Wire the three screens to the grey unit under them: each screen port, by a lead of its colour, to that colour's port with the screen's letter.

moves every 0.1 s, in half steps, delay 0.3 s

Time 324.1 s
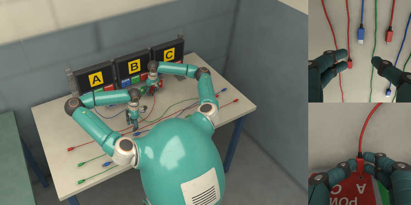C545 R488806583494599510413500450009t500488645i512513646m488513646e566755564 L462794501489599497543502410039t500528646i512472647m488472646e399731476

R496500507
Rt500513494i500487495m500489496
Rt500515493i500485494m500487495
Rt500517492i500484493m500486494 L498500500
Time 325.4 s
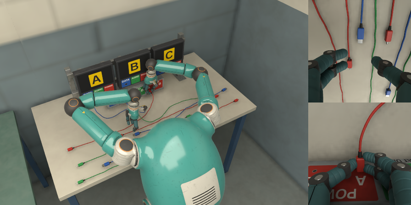C545 R486807587495599509414500449007t500489645i512513646m488513646e562754564 L462794500489599497543502410039t500528646i512472647m488472646e399731476

hold
R495502514t500518491i500485494m500486494 L502510508
R498500507t500500501i500499500m500499500 L507518511
R499500502t500499500i500501500m500501500 L512526514500500498500
R502496500t500498500i500503500m500503500 L513528513
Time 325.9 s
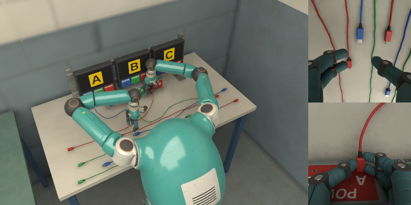C545 R486807587495600509414500449007t500489644i512513646m488513646e561755564 L462794500489599497543502410039t500528646i512472647m488472646e399731476

R508478490t500497499i500503500m500504500 L511526512
R519460477502502500500t500491500i500508500m500508500 L511524510500502500500
R546456454500512500500t500486500i500512500m500512500 L512520507
R574462441500526500500i500510500 L510514506
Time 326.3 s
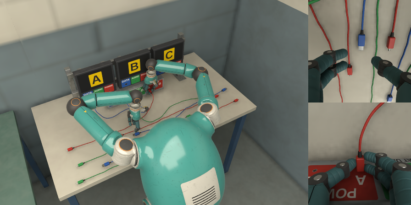C545 R486806587494599510414500450012t500486645i512515646m488515646e562754564 L464799503490599497543502409039t500528646i512472647m488472646e400734479

R601474459500536500500t500493500 L505508503
R618486488498540500500e613476475
R626496511498542500500e613474464 L500500500e498500500
R626500521498542499500t500499500e607478456 Le498494499
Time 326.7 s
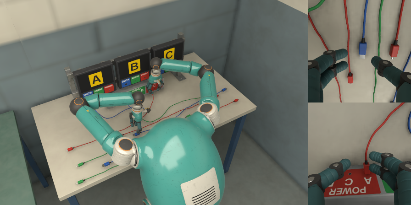C545 R496798578495599511409500458034t500474645i512525646m488525646e573750563 L467803505490599497542501409039t500528646i512472647m488472646e402736482

R626498527498542500500
R626504527498542500500
R624502528500542500500
R624502528500542500500
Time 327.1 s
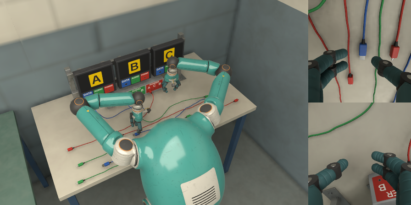C545 R523795579498599512401499489039t500472645i512528646m488528646e597745556 L467803505490599497542502409039t500528646i512472647m488472646e402736482

R624502528500544500500
R622502528498542500500
R622502528498542500500
R624502528500542500500
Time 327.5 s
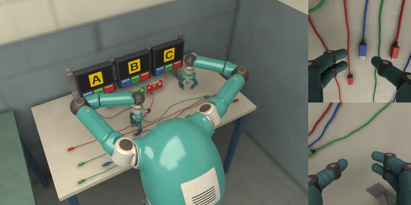C545 R551796585501599512402498521040t500471645i512528646m488528646e616739542 L467804505490599497542502409039t500528646i512472647m488472646e402737482

R624502530500542500500
R622502528500542500500
R618510527500542498500
R609516525500540500500e509500486
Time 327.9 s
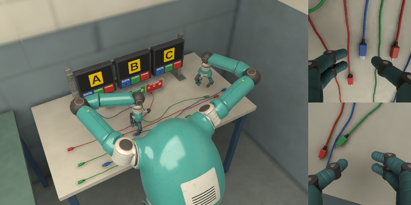C545 R578797591504599510414498551040t500471645i512528646m488528646e625732529 L467804505490599497542502409039t500528646i512472647m488472646e402737482

R583528519500534500500
R552532512502524500500
R524522505
R506506501500502498500
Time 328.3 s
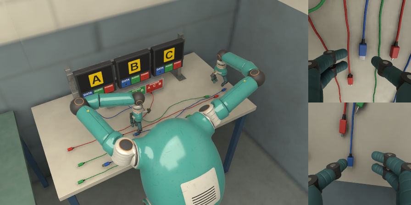C545 R604799597506600508435498576040t500471645i512528646m488528646e628729523 L467804505490599497542502409039t500528646i512472647m488472646e402737482

hold
R498500500
R498504500t500503500i500496500m500497500 L500502500t500496500i500504500m500503501
R501520498t500504500i500495500m500496500 L503516497500498498500t500495500i500505500m500504501
